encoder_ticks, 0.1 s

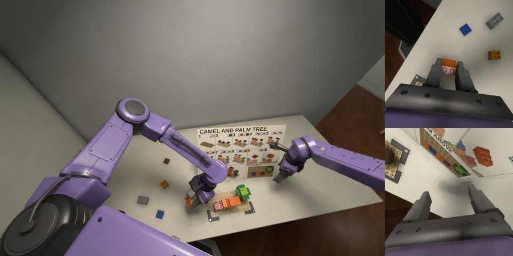R joints 101 40 49 87 83 67 -53, 540 -250 881, 0 0 -100, 97 -25 0, 80. L joints 89 18 57 109 -49 -94 74, 279 93 867, -39 32 -86, 63 78 0, 30. Torso joints 826. Base. Camera 123 28 1538, 61 23 -76, 35 -93 0
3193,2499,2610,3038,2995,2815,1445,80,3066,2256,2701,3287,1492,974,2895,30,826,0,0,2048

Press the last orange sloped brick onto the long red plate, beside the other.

3195,2500,2610,3041,2995,2816,1445,80,3048,2097,2746,3144,1551,885,2834,0,825,0,0,2048
